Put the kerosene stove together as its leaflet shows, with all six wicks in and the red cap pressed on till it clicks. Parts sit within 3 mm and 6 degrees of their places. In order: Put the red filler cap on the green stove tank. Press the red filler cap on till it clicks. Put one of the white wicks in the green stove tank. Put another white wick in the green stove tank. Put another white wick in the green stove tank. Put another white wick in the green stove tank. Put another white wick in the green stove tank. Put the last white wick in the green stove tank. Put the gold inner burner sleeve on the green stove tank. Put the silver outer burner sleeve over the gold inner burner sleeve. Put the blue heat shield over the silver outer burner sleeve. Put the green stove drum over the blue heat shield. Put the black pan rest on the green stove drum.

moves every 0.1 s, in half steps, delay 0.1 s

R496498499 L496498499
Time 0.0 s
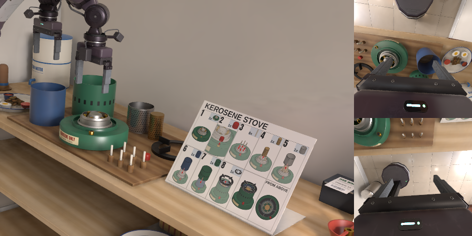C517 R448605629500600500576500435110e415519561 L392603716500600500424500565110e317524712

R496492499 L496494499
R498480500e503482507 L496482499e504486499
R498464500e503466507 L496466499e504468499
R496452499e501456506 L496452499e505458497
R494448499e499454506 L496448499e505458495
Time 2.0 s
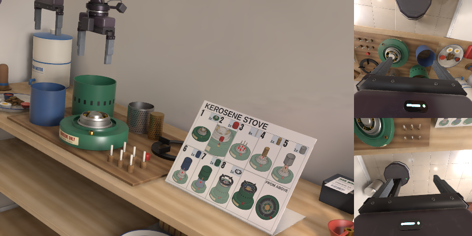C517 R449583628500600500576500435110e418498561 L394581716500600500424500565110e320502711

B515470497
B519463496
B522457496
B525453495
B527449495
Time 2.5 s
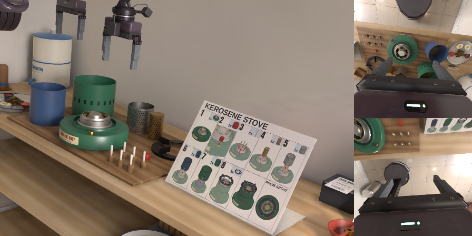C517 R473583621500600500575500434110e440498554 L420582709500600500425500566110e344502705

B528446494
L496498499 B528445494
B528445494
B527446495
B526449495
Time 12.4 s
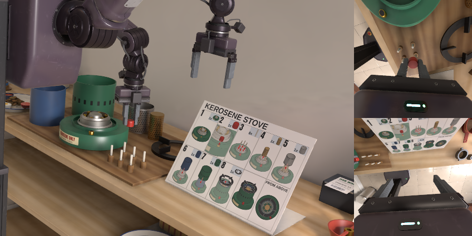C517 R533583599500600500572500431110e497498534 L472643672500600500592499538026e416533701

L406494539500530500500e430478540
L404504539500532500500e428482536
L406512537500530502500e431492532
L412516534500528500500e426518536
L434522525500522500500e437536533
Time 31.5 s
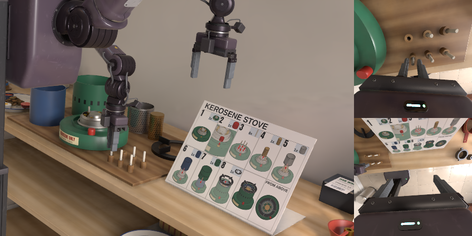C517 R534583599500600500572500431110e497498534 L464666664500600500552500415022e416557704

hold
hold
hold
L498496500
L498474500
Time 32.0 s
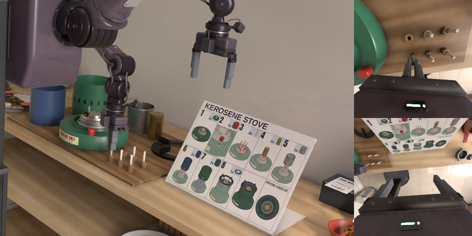C517 R534583599500600500572500431110e497498534 L464666664500600500552500415007e416557704

L496448501
L492430515e484452516
L485426534
L477430559
L473440579
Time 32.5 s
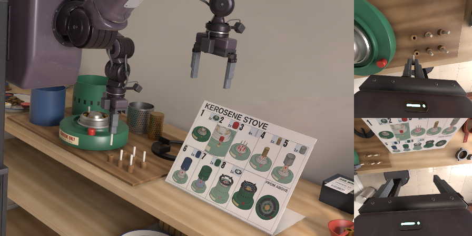C517 R534583599500600500572500431110e497498534 L462651669500600500552500415007e411548707

L467450592
L466456596
L466462598
L463466600e435474515
L463470600e442478510
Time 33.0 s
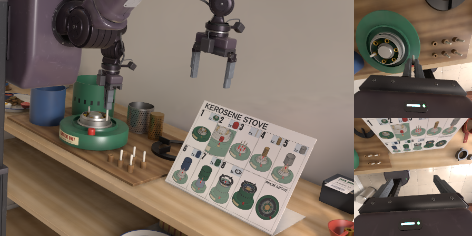C517 R533583599500600500572500431110e497498534 L454638695500600500552500415007e391539715

L465476602e449482507
L466488598
L469500589
L477518561
L487528533
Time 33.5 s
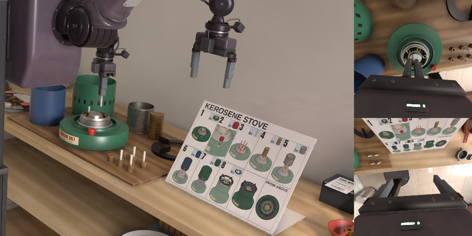C517 R533583599500600500572500431110e497498534 L445635721500600499553500415007e377535717

L494520513
L498506502
hold
hold
hold
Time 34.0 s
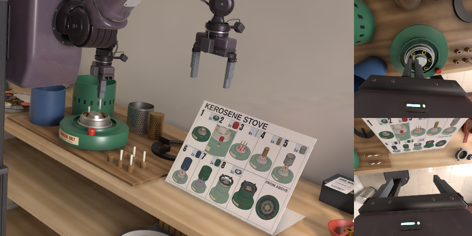C517 R533583599500600500572500431110e497498534 L444639723500600500552500415007e377537717

hold
hold
L498512498
L496528497
L496540497
L498542500
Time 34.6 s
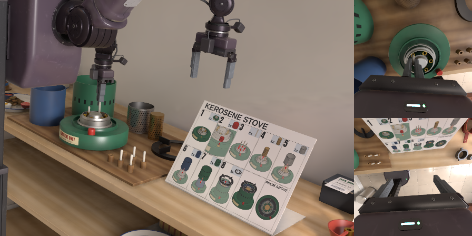C517 R533583599500600500572500431110e497498534 L444644723500600500553500415007e378540717

L498540500
L498532500500500500515
L498518500
hold
hold
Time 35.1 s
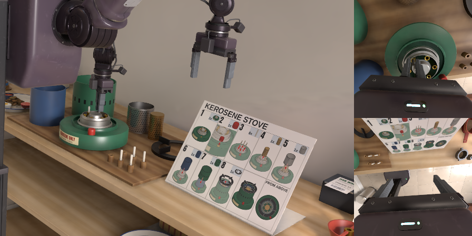C517 R533583599500600500572500431110e497498534 L444652723499600500552500415019e380544718

hold
hold
hold
hold
hold
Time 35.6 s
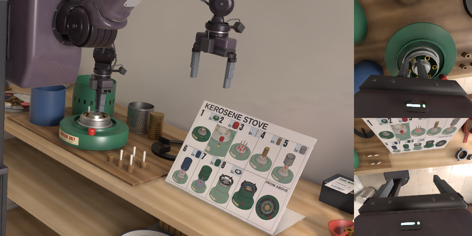C517 R533583599500600500572500431110e497498534 L444652723500600500552500415022e380544718

hold
hold
L498478498
L501458494
L511460477
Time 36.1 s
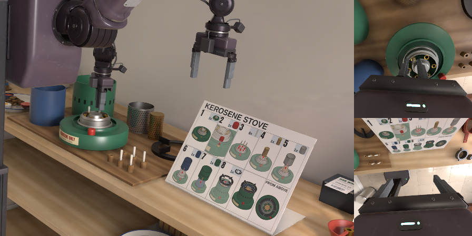C517 R533583599500600500572500431110e497498534 L444648723500600500552500415022e380543718

L526472457
L542488433e550494491
L557498415e566500487
L562506408e575506483
L560510408
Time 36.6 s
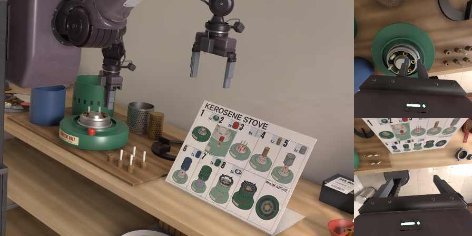C517 R533583599500600500572500431110e497498534 L455644707500600500552500415022e388540716

L559512410
L557514409
L557518411
L557524411500500498500
L557530413
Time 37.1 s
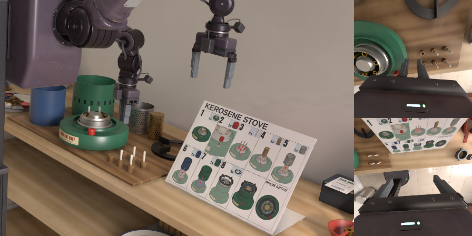C517 R533583599500600500572500431110e497498534 L474649680499600500553500415022e413547706

L552538421
L539550441
L522558463
L508554483
L501544496
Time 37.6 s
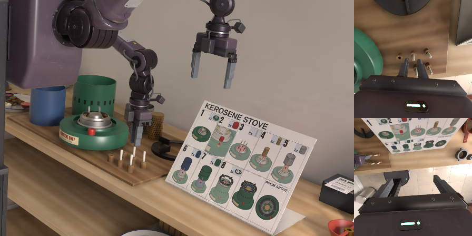C517 R534583599500600500572500431110e497498534 L484662666500600500552500415022e425555696

L496526501
hold
hold
hold
hold
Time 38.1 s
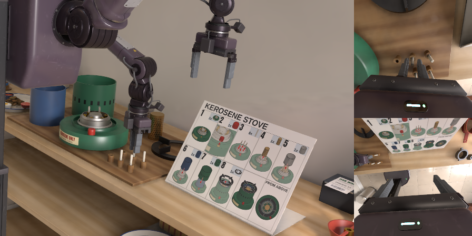C517 R533583599500600500572500431110e497498534 L484667666500600500552500415022e426559694

hold
hold
hold
L498498500500500500485
hold
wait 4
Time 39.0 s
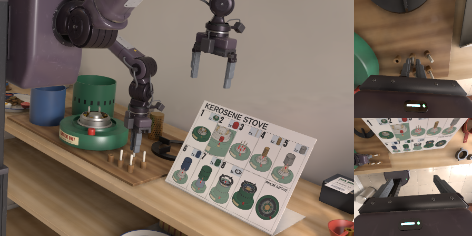C517 R534583599500600500572500431110e497498534 L484667666500600500552500415008e426559694

L496496499
L496476499e500480502
L496454501
L489446508
L475446517
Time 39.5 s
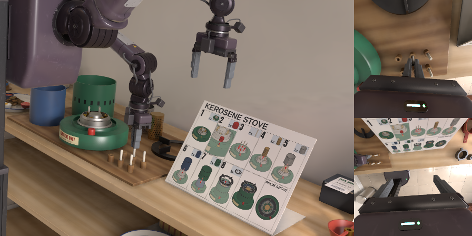C517 R534583599500600500572500431110e497498534 L484662666500600500552500415007e426555695

L456448536
L438450552
L429454560
L424458562
L424462562
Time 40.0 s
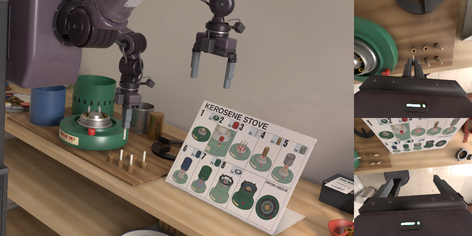C517 R533583599500600500572500431110e497498534 L469647679500600500553500415007e407544709

L424464562e416468534
L424464564
L426466564
L424472564
L422476564
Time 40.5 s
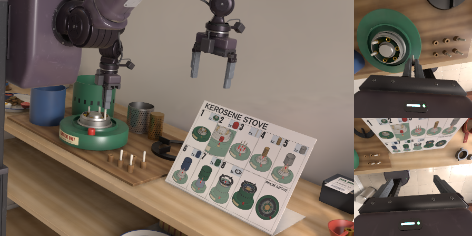C517 R533583599500600500572500431110e497498534 L449637696500600500552500415007e382538717

L424488562
L434500555e433498501
L456514538
L477524519
L489520506
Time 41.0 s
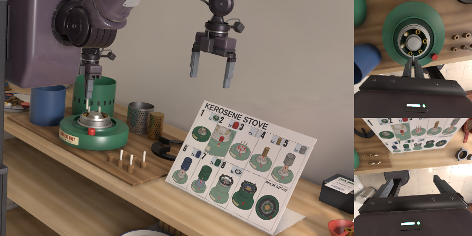C517 R533583599500600500572500431110e497498534 L433636709500600500552499415007e366538717

hold
hold
hold
hold
L498498500
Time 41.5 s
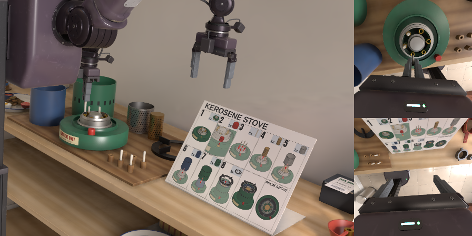C517 R533583599500600500572500431110e497498534 L432639710500600500553500415007e366539717

hold
hold
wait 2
L498512500
L498528500
L498540500
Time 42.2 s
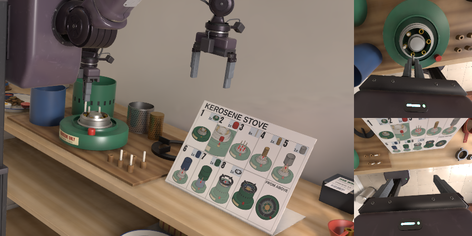C517 R533583599500600500572500431110e497498534 L432641710500600500553500415007e366540718

L498544500
L498540498
L498532498500500498515
L498518500
hold
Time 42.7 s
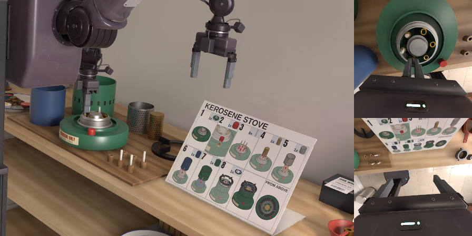C517 R533583599500600500572500431110e497498534 L432652710500600500552500415007e369544718

hold
hold
hold
hold
hold
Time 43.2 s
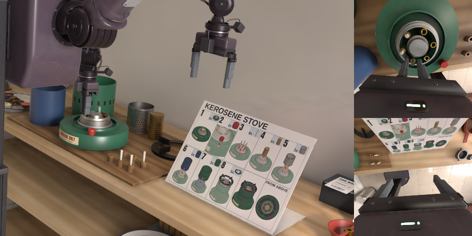C517 R533583599500600500572500431110e497498534 L432652710500600500552500415022e369545718

hold
hold
hold
hold
hold
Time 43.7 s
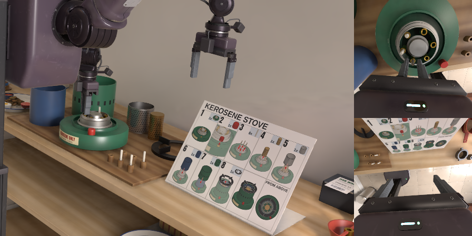C517 R533583599500600500572500431110e497498534 L432652710500600500552500415022e369544718

hold
hold
hold
hold
hold
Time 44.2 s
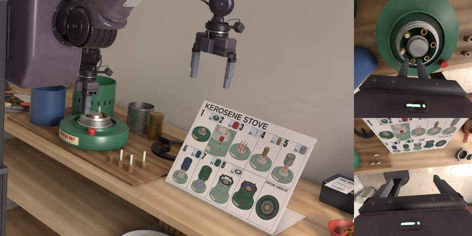C517 R533583599500600500572500431110e497498534 L432652710500600500552500415022e369544718

L498496498
L496478497
L499460496
L513460480
L528472460e536484499
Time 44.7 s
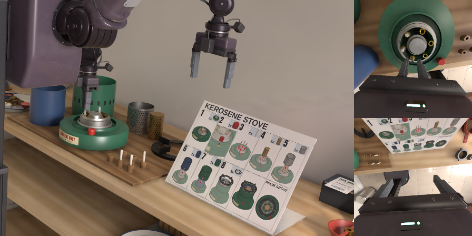C517 R533583599500600500572500431110e497498534 L434645709501600500553499415022e368542718

L546486436e567490497
L558498417e586500494
L561506410
L561510410
L561512412
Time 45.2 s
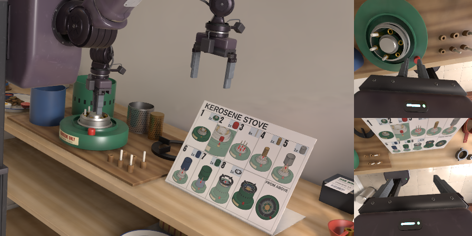C517 R534583599500600500572500431110e497498534 L449645688500600500552500415022e389542716

L561514412
L561518414500500500500
L561522414e594522453
L559530415e588528448
L552540423e577532444
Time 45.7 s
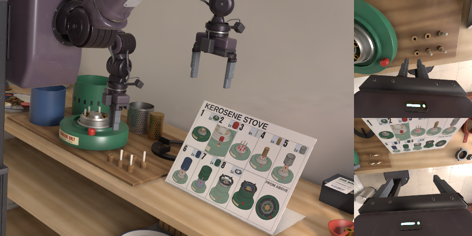C517 R534583599500600500572500431110e497498534 L465650666500600500552500415022e410547708

L538550443e557542452
L523558465e535544465
L508554485e517536480
L501544496e510524487
L498524502e503514494
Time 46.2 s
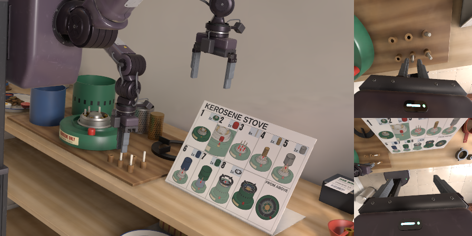C517 R533584599500600500572500431110e497498534 L473664655500600500552500415022e424557697

L498506500
hold
hold
hold
hold
hold
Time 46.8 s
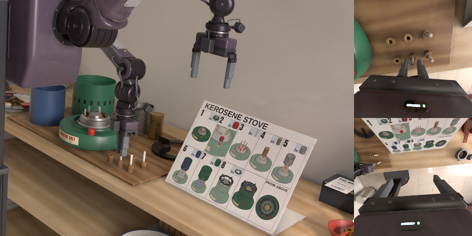C517 R533583599500600500572500431110e497498534 L473666655500600500552500415022e424559696

hold
L496500499500500500485
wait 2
L498498502
hold
L498498500
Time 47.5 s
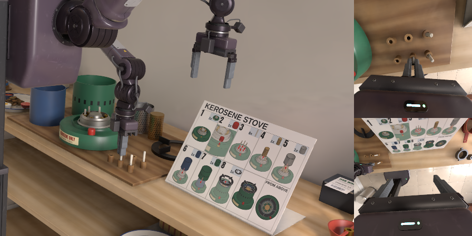C517 R534583599500600500572500431110e497498534 L473667655500600500552500415007e424559696

L498494500
L498474500
L496450501
L492434513
L488430531
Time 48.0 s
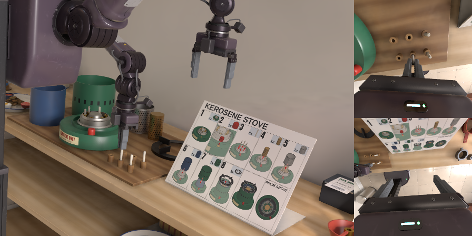C517 R534583599500600500572500431110e497498534 L473657656500600500552500415007e423554698

L478436557
L468446580
L464456594
L464464598
L462470598e433470533
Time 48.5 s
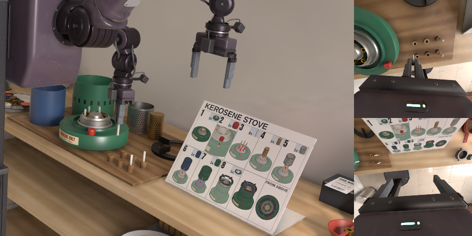C517 R533583599500600500572500431110e497498534 L466644675500600500552500415007e410545708

L462474598e434470527
L463476600
L463480600
L461484600
L462490594
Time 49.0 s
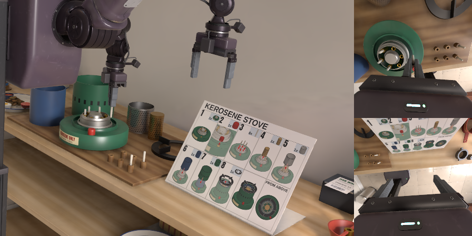C517 R533583599500600500572500431110e497498534 L457638702500600500552500415007e391539715

L471500573
L481512546
L491510521
hold
hold
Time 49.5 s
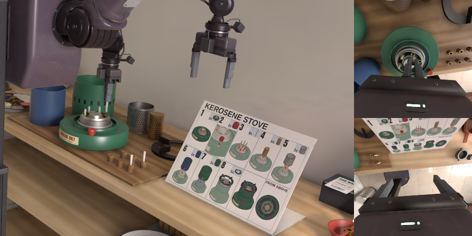C517 R533583599500600500572500431110e497498534 L451639716500600500552500415007e383539717

hold
hold
hold
hold
L498512500
L498528500
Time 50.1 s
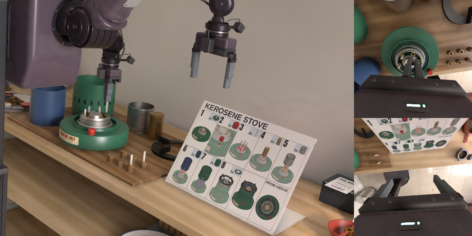C517 R533583599500600500572500431110e497498534 L451639716500600500552500415007e383539717

L498540500
L498544500
L498540500
L496532497500500498515e510512499
L496518497
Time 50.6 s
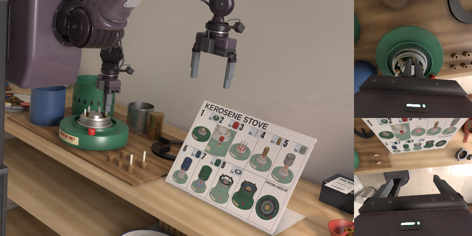C517 R533583599500600500572500431110e497498534 L451651716500600500552500415007e386545717

hold
hold
L498498500
hold
hold
hold
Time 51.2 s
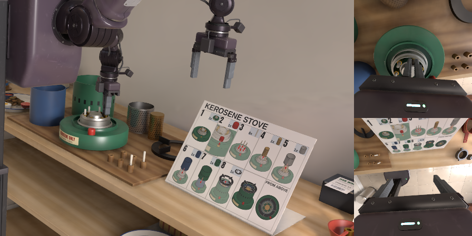C517 R533583599500600500572500431110e497498534 L451652716500600500552500415009e386545717

hold
hold
hold
hold
hold
hold
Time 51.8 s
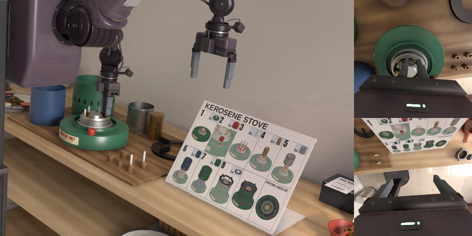C517 R533583599500600500572500431110e497498534 L451652716500600500552500415022e386545717

L498480500
L498460498
L508460483
L519472466
L536484445
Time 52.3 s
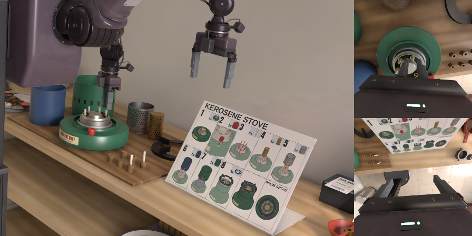C517 R533583599500600500572500431110e497498534 L452646715501600500553500415022e386542717

L549496426
L554504417
L556506417
L555508415e576508466
L554510417
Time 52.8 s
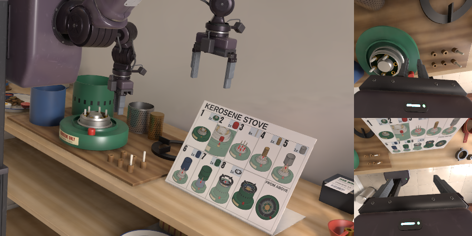C517 R534583599500600500572500431110e497498534 L467645694500600500552500415022e405544711

L554512419
L552514419
L552520419
L552524421
L550530422
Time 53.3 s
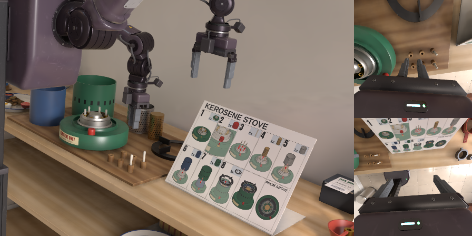C517 R534583599500600500572500431110e496498534 L482649674500600500552500415022e420548701

L546538430
L531548452
L516554474
L505550491
L498540498
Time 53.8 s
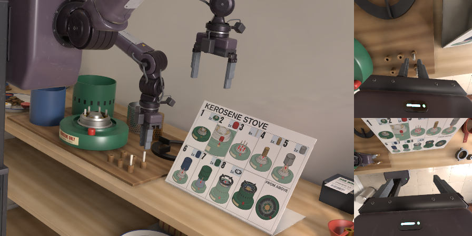C517 R534583599500600500572500431110e496498534 L493661658500600500552500415022e433558687

L496522501
hold
hold
hold
hold
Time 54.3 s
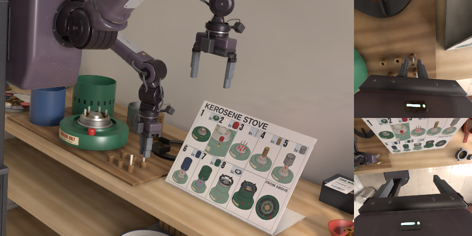C517 R533583599500600500572500431110e496498534 L493666658500600500552500415022e433561685

hold
hold
hold
hold
L496498499
hold
hold
L496498499500500500485
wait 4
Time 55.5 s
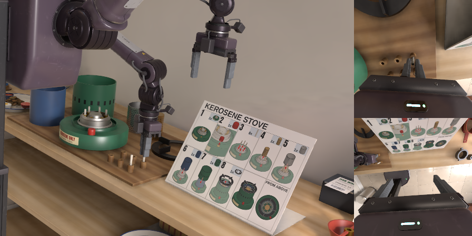C517 R534583599500600500572500431110e497498534 L493666658500600500552500415007e433561685

hold
L498496500
L498476500
L496456501
L489448508
L477448517
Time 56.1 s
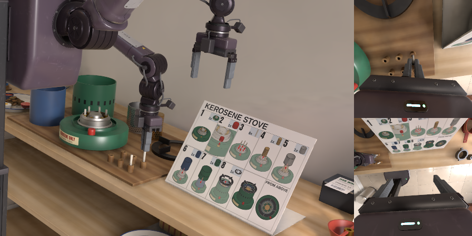C517 R534583599500600500572500431110e497498534 L492659659500600500552500415007e432557688

L457452534e467464544
L438458552e451460558
L428462562
L424466564
L424468562
